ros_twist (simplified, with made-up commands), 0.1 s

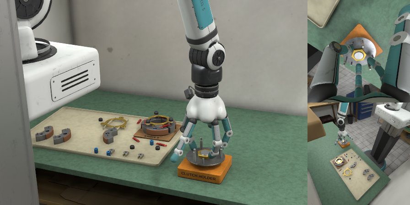R 526 -152 66, 0 0 -100, 1 -100 0, 50, tips 0 -33 147, 113 -37 129, 19 27 147, -20 27 147, -105 -34 136. Base. Camera -559 -677 667, 79 49 -37, 52 -85 -2

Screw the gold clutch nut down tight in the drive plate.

twist: {linear: {x: -0.001, y: 0.001, z: -0.006}, angular: {x: 0.01, y: 0.01, z: -0.46}}
gripper: {position: 0.050}
thumb: {thumb_x: 0.000, thumb_y: 0.000, thumb_z: 0.000}
index: {index_x: 0.000, index_y: 0.000, index_z: 0.000}
middle: {middle_x: 0.000, middle_y: 0.000, middle_z: 0.000}
ring: {ring_x: 0.000, ring_y: 0.000, ring_z: 0.000}
little: {little_x: 0.000, little_y: 0.000, little_z: 0.000}
cmd_vel: {linear: {x: 0.000, y: 0.000}, angular: {z: 0.00}}
